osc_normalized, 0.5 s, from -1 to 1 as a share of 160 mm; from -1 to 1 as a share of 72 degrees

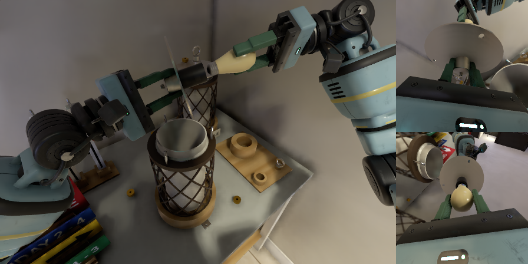R 529 -177 1215, 1 97 -26, -47 23 85, 46. L 529 -42 1179, 47 -88 10, -26 -25 -93, 33. Base. Head -12 41. Camera 180 -18 1356, 74 -16 -66, -21 -98 0

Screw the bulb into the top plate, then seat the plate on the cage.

[-0.003, 0.081, -0.023, -0.002, -0.025, 0.009, 0.26, 0.000, 0.000, 0.000, 0.000, 0.000, 0.000, 0.58, 0.000, 0.000, 0.000, 0.000, 0.000]
